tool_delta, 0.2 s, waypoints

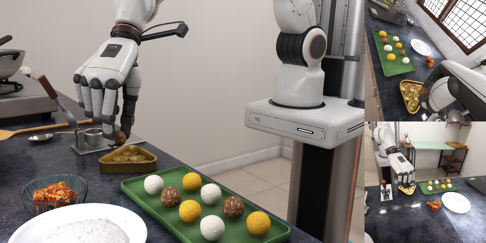R -129 245 754, -1 100 -1, -36 -1 -93, 14, tips 21 42 177, 22 92 178, 9 63 94, -14 59 84, -31 58 76. Camera 309, 0 28 96, 100 0 0

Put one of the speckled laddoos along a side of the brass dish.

R501500511500500500486t500504499i500496499m500500500r500500500l501500501
